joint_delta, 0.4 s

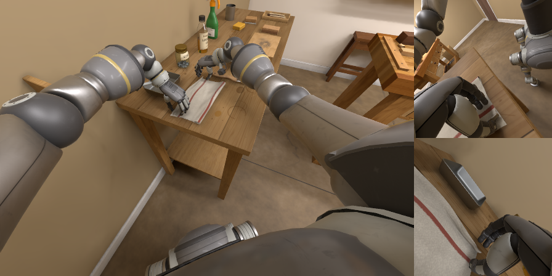R joints 72 25 -32 48 71 -54 -54, 815 -232 886, 27 4 -96, 66 72 21, 28, tips 13 19 104, 18 60 105, 3 59 105, -10 60 102, -23 62 92. L joints 93 1 -85 40 112 -85 -97, 641 -61 881, 3 3 -100, 68 74 4, 28, tips 13 -19 104, 17 -60 105, 3 -60 105, -10 -61 102, -23 -61 92. Torso joints 210. Camera 213 -25 1296, 53 -20 -82, -35 -94 0

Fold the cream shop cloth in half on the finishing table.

R535460497426498513471501t500499500i499501500m500500500r500500500l500500500 L505484507429499473451501t500501499i500500500m500500500r500500500
